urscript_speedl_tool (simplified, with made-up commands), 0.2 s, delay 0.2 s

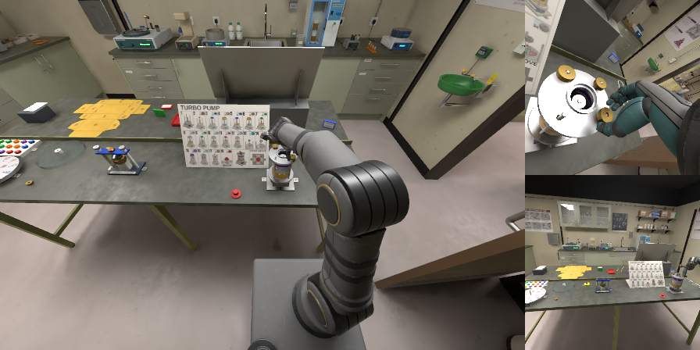R 121 485 510, 3 100 3, 65 -4 76, 33, tips 13 17 105, 21 63 105, 6 62 105. Base. Head 0 50. Camera 688, 0 77 64, 100 0 0

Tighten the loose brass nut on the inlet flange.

speedl(in_tool([-0.001, -0.001, -0.002, 0.02, 0.06, -1.24]), a=5)
rq_move(150)
set_thumb([0.000, 0.000, 0.000])
set_index([0.000, 0.000, 0.000])
set_middle([0.000, 0.000, 0.000])
set_base([0.000, 0.000, 0.00])
set_head([0.00, 0.00])
